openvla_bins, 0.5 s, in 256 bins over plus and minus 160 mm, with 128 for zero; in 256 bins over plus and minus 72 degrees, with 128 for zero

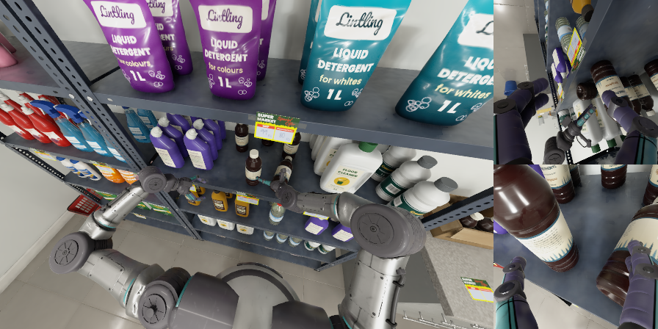R 90 48 639, -30 -35 89, 95 -8 29, 83, tips 0 -50 96, 8 49 97, -8 49 97. L -157 89 587, 63 28 73, 4 -94 33, 46, tips 0 29 96, 8 -28 96, -8 -28 96. Camera 631, 0 -63 -78

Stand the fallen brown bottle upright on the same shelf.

156 120 133 84 149 147 253 128 128 128 128 128 128 128 128 128 128 128 128 128 128 128 141 128 128 128 128 128 128 128 128 128
